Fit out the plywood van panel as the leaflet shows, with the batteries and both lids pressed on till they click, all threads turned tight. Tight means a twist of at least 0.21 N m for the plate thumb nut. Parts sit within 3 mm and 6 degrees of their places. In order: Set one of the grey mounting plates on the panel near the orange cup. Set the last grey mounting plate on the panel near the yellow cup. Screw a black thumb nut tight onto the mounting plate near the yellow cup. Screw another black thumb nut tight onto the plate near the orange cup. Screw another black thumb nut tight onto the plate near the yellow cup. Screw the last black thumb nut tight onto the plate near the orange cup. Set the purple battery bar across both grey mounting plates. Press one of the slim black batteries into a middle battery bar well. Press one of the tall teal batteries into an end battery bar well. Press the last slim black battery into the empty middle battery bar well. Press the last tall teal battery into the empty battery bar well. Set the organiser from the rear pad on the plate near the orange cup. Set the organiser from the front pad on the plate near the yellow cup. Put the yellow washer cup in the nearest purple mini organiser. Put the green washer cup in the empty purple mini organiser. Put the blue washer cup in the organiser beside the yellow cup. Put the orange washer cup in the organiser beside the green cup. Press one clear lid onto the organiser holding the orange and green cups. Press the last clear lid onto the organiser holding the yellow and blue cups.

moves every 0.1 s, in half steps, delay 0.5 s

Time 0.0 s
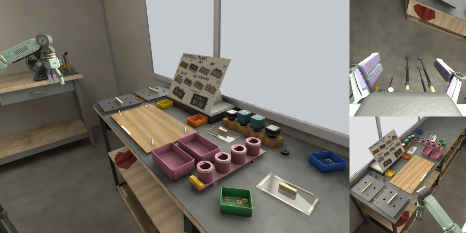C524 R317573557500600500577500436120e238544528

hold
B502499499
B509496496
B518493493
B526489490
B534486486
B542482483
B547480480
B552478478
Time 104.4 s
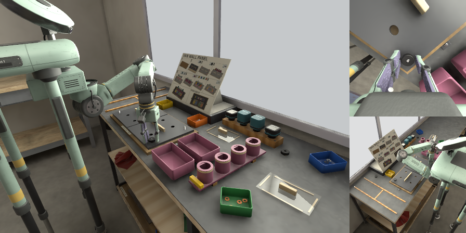C524 R466616450500600500600500497037e453553539

R500500500500388500500e500498500
R500500500500386500500e500498500
R500500500500388500500e503508501
R500500500500386500500e499500498
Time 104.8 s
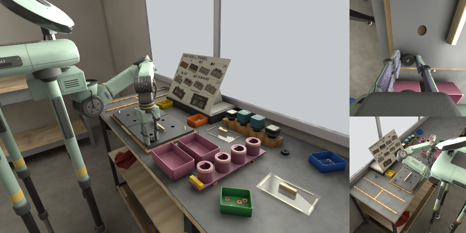C524 R466616450500600500568500573037e453554540

R500500500500390500500e501502497
R500500500500396500500e500498500
R500500500500436500500
hold
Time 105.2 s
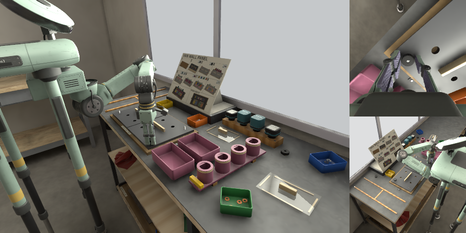C524 R466616450500600500480500598037e453554540

R500500500500496500500
R500500500
hold
R500500500500502500483
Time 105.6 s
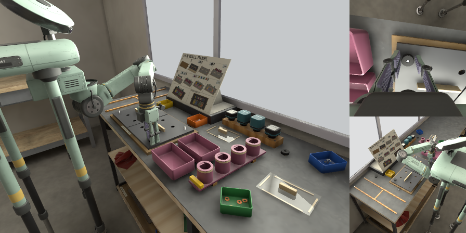C524 R466616450500600500429500570037e453553540

hold
hold
hold
hold
hold
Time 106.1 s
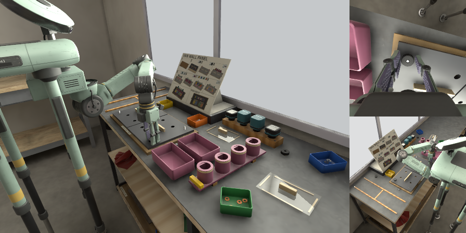C524 R466616450500600500427500569037e453553540

hold
R500500500500500500490
R500500500500506500500
R500500500500546500500
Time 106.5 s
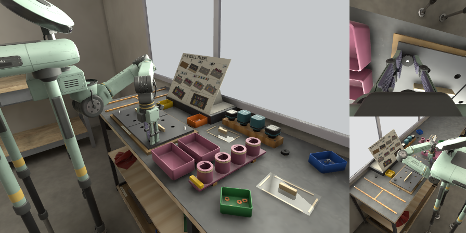C524 R466616450500600500428500569028e453553540

R500500500500588500500e516542502
R500500500500606500500
R499500498500610500500
R499500498500608500500e518548497
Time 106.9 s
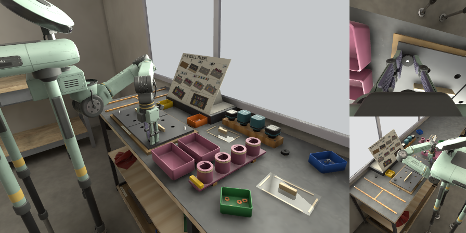C524 R466616450500600500429500570027e453553540

R499500498500612500500
R499500498500612500500
R499500498500612500500e504508498
R499500498500610500500
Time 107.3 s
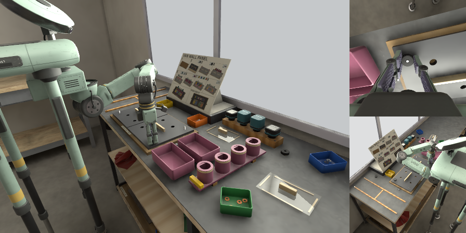C524 R466616450500600500494500600027e456562540

R499500498500610500500e498492501
R499500498500612500500
R499500498500610500500e498492501
R497500499500610500500e498494501
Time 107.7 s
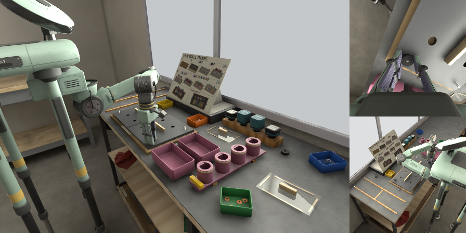C524 R466616450500600500563500578027e458569539

R497500499500612500500e500500500
R497500499500610500500e499494498
R497500499500612500500
R497500499500612500500e502506499
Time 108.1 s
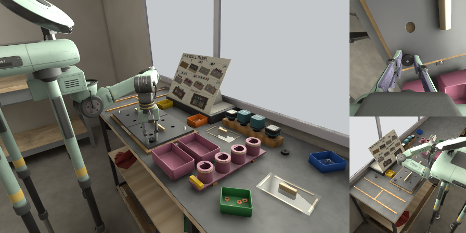C524 R466616450500600500600500507027e458569539

R497500499500610500500e500498500
R497500499500612500500e501504502
R498500501500608500500e498496501
R498500501500592500500
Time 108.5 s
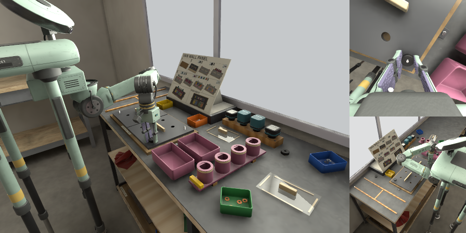C524 R466616450500600500572500430027e459569539

R498500501500572500500
R498500501500564500500e498496501
R498500501500560500500e493478503
R498500501500560500500
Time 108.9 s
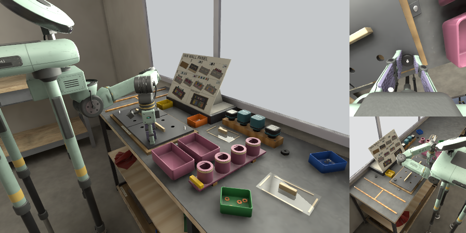C524 R466617450500600500496500400027e459569539

R498500501500558500500
R498500501500538500500
hold
hold
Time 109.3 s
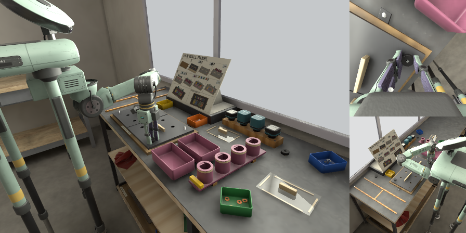C524 R466617450500600500440500420027e458568539

R500500500500502500513
hold
hold
hold
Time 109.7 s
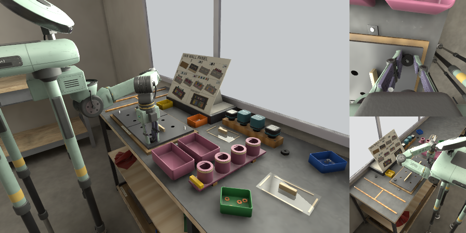C524 R466617450500600500421500439027e459571539

hold
hold
R500478500
R498458501
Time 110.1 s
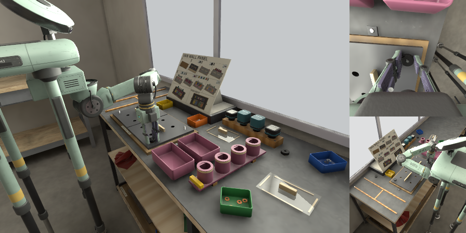C524 R466617450500600500421500439036e459571539

R498450501
R500452500e488454498
R502460499e481440502
R500470500e485456500
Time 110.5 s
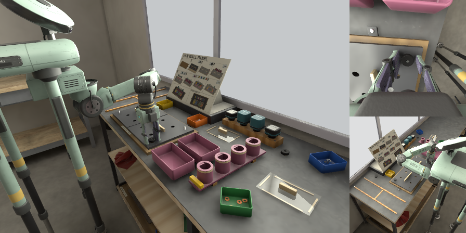C524 R466615450500600500420500439040e459570539

R500484500
hold
hold
R500500500
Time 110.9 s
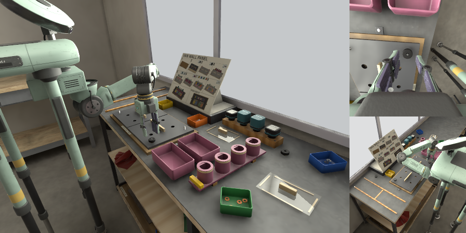C524 R465604450500600500420500439040e457560538

hold
B498494500
B496485500
B493476500
B492471500
B492473500
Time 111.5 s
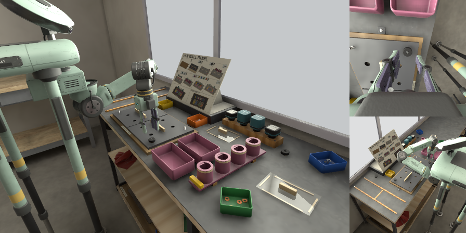C524 R466603450500600500420500439040e456558538

B494480500
B497490500
hold
hold
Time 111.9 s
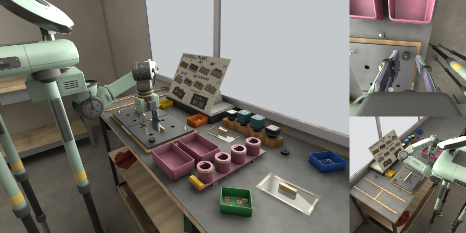C524 R468603441500600500420500439040e459559529

hold
hold
hold
R500500530500476500510
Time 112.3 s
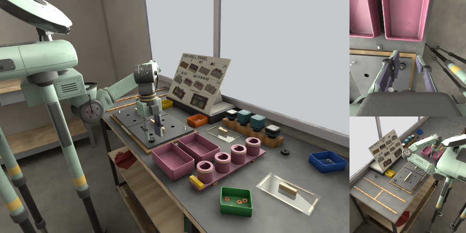C524 R470603435500600500420500439040e461558524

R500502561500452500500
R495502576500442500500
R493502579500440500500
R488500579500440500500
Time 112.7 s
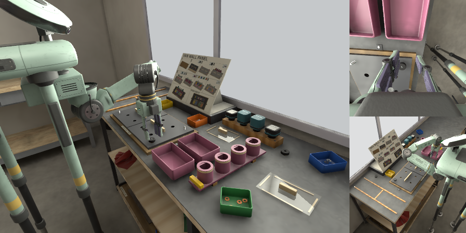C524 R470603436500600500420500439040e461558524

R484500581501438502500
R480502580501438502500
R477502579500438500500e398494546
R475500580500440500500
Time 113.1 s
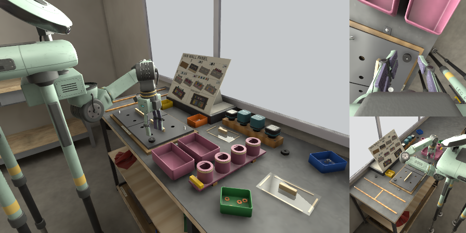C524 R469603451501600500451500413050e447558537

R472500582501440502500
R471502580501440502500
R469502581503440501500
R468500579503440501500
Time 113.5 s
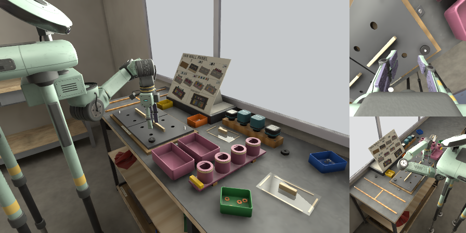C524 R464603470501600499502499400050e426558549

R468500579500440500500e390504501
R468502583500438500500e387504494
R468502579501440502500
R469502581501438502500
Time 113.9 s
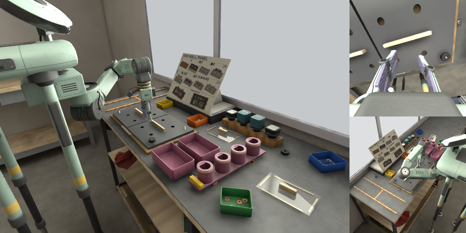C524 R458603486500600499542499409050e401560555

R470500582503438501500
R472500582503440501500
R475502578500440500500
R476502582500438500500
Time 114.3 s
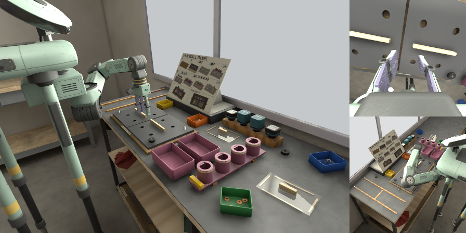C524 R450604506500600499582499442050e377561554

R482500580503440501500
R485502578503440501500e465482478
R488502579502440499500
R493500579502440499500
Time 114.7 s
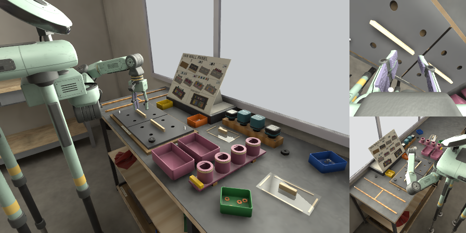C524 R444604522500600499598500480050e360563549

R496500578500440500500
R503502577501440502500
R508502579503438501500
R515500576502440499500
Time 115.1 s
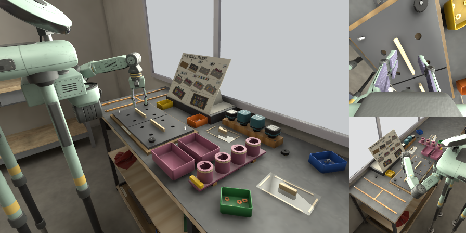C524 R440604541500600499595500532050e352560544

R520500576502438499500
R528502575502440499500
R536502574502440499500
R545502574503440501500
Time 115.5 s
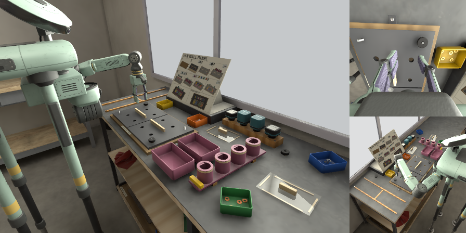C524 R440605556500600499575501567050e352557543

R551502574503440501500
R562500574502440499500
R573500573502438499500
R583502571502440499500
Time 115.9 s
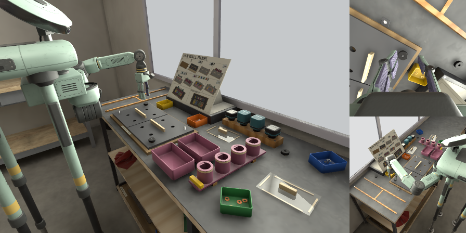C524 R446605573500600499536501593050e360554546

R588506569502442499500
R583516558502450499500
R574524547502458499500
R560528533504470498500
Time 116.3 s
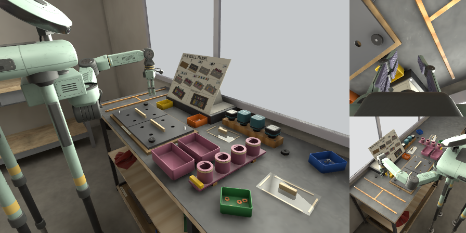C524 R460605592499600499484501599050e377553551

R542526521504482498500
R524516509502490499500
hold
R502502499
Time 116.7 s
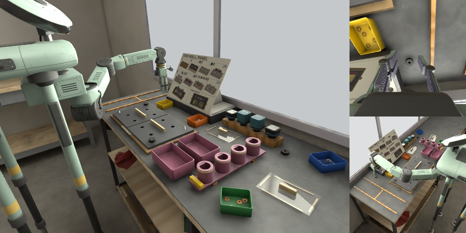C524 R475608604500600499452501588050e401556554

hold
R502504499
R502524499
R501546502
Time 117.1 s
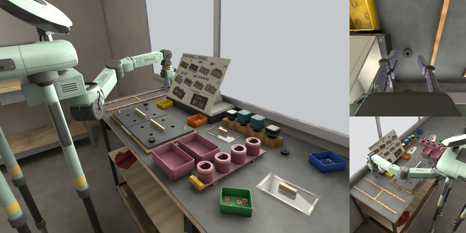C524 R480612607500600500444500583050e408559554

R501552502
R500542500
R499524498
hold
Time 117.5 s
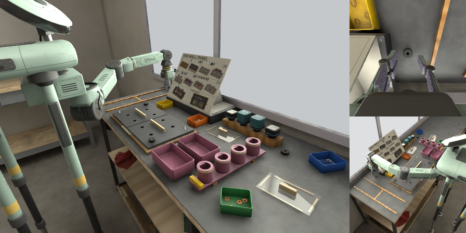C524 R481614607500600500445500583050e407560554

hold
R500500500500500500473
hold
hold
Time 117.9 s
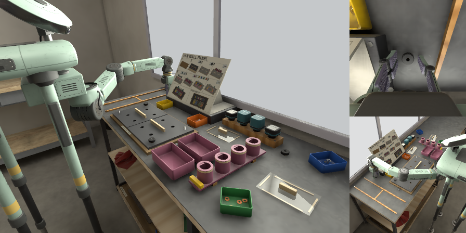C524 R481623607500600500444500583050e406564555

hold
hold
hold
hold
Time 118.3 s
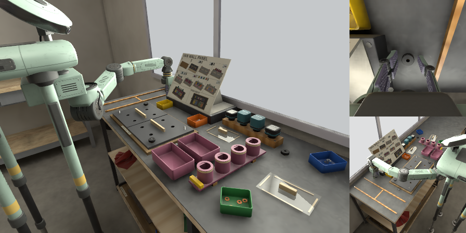C524 R481623607500600500444500583044e406564555

R500498500500500500493
R500498500500500500504
hold
hold
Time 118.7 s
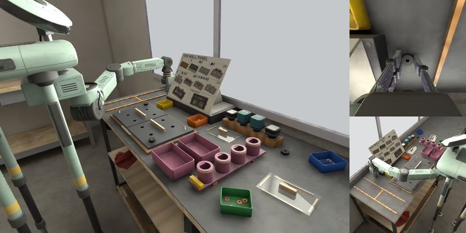C524 R481623607500600500444500583028e406564555

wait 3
Re499512503
Re498524505
R500492500
R500462500
R496430495500496500500
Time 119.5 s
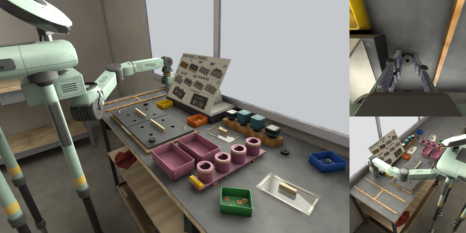C524 R481623607500600500444500583028e406564555

R479406481500482500500
R459408465500466500500
R442434451500452500500
R431464440498442501500e408476494
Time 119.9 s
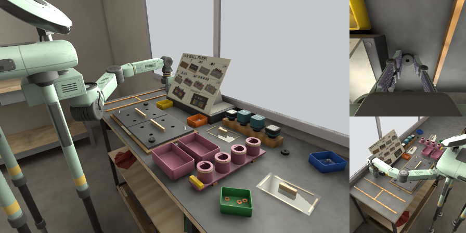C524 R481621607500600500444500583028e406565555

R428484437496438502500
R427496436496436502500
R427500436498438501500
R426502434498436501500
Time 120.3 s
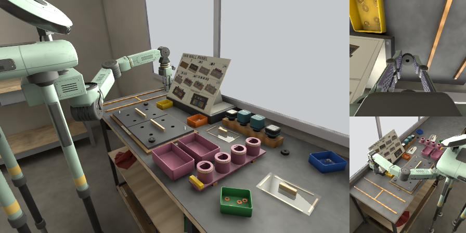C524 R475602601501600501430500572028e396554553

R429500437497438499500e415498475
R428502437497438499500e417510474
R427502436497436499500e419496463
R426502434496436502500e423492457
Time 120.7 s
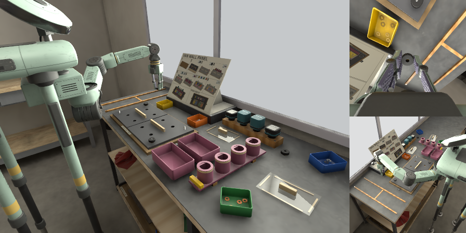C524 R457599586500600501404499527028e375550549

R426500434498436501500e424508461
R427502436498436501500e423506452
R428502437497438499500e428492439
R427502436497436499500e427508442
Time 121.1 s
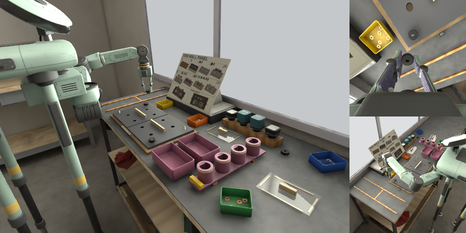C524 R444599573501600501401501487028e356549542

R428504437498436501500e431520445
R428512437496438502500
R436524442496446502500
R447536453498454501500e449526448
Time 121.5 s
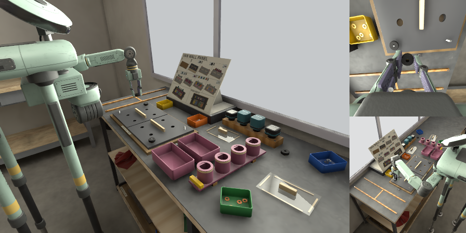C524 R428599559500600501418501442028e340548530

R465544469499470498500e464560481
R483540486497486499500e480560504
R496522495498494501500e495530509
hold
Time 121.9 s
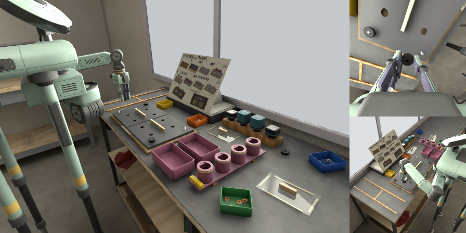C524 R412601545500600501452501412028e326550516

hold
R500500500
R500502500
R501506502
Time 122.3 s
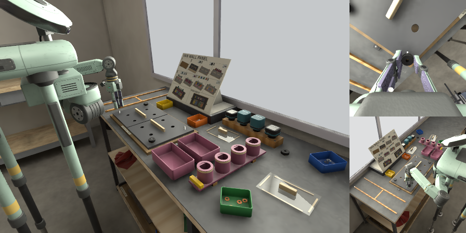C524 R406609540500600500471500404028e320560514

R503508501
R503510501
R500510500
R500508500
